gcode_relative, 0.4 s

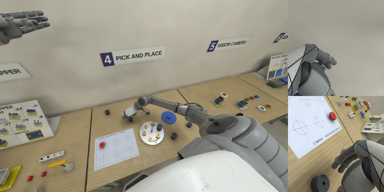R 574 -157 58, 33 0 -94, 1 100 0, 53, tips 13 16 134, 26 86 136, 7 86 135, -11 43 71. L 694 77 713, -6 -99 9, -100 7 1, 104, tips 9 10 133, 25 -112 135, 7 -113 135, -11 -113 131. Camera 127 -40 761, 61 -35 -71, -49 -87 0

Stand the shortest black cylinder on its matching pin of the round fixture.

T1 G91 G1 X-0.1 Y-0.7 Z-29.4 A0.0 B0.0 C0.0 S48.7
T1 M100 (thumb) 0.3 1.1 0.4
T1 M100 (index) -0.5 -2.3 -0.5
T1 M100 (middle) 0.0 -1.2 -0.5
T1 M100 (ring) 0.0 -0.8 1.2
T2 G91 G1 X0.0 Y-0.1 Z0.0
